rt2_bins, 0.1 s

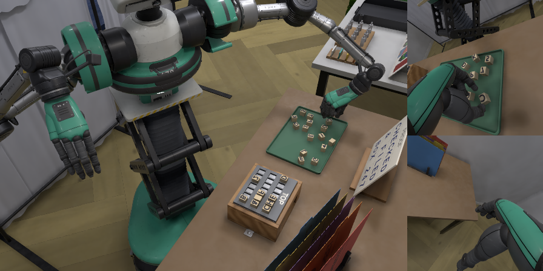R 352 -301 366, 0 0 -100, 100 0 0, 96, tips 15 -12 123, 21 106 124, 4 106 125, -13 107 122, -28 104 102. L 300 543 49, 1 0 -100, 49 87 0, 18, tips 15 -24 124, 15 -69 126, 7 -44 74, -10 -40 66, -21 -39 60. Base. Camera 983 -316 954, -64 31 -70, 48 88 -5

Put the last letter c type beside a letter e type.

0 128 128 128 128 128 128 0 128 128 128 128 128 128 128 128 128 128 128 128 128 128 128 128 128 125 128 128 128 208 128 128 128 128 128 128 128 128 128 128 128 128 128 128 128 128 128 128
